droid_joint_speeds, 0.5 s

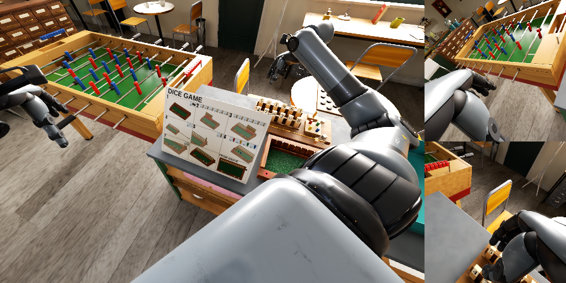R joints -9 71 25 95 67 -76 43, 487 -617 234, 7 33 -94, 73 -66 -18, 33, tips 17 22 124, 26 72 124, 6 72 124, -13 40 66. L joints 60 65 -39 134 61 -97 72, 516 123 354, 0 0 -100, -100 0 0, 96, tips 17 13 122, 29 -106 123, 6 -107 125, -18 -107 121. Torso joints 719. Base. Head -34 54. Camera 111 -41 624, 49 -33 -81, -56 -83 0

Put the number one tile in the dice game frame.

[0.40, -0.02, -0.27, -0.95, 0.05, 0.16, -0.19, 0.64, 0.000, 0.000, 0.000, 0.000, 0.000, 0.000, 0.000, 0.000, 0.000, 0.000, 0.000, 0.000, 0.00, 0.00, 0.00, 0.00, 0.00, 0.00, 0.00, 0.00, 0.000, 0.000, 0.000, 0.000, 0.000, 0.000, 0.000, 0.000, 0.000, 0.000, 0.000, 0.000, 0.000, 0.000, 0.000, 0.000, 0.00, 0.00]
